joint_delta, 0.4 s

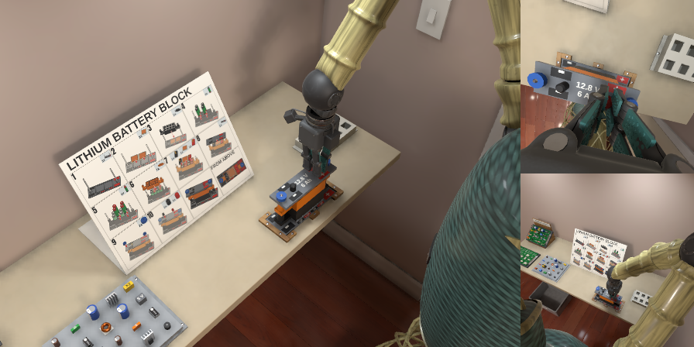R joints 152 23 17 137 -57 -34 78, 505 -194 981, 0 -1 -100, -35 -94 0, 9. Torso joints 643. Camera 238 683 1964, 28 -60 -75, -91 -42 0

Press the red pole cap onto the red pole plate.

R490489493502490518509491
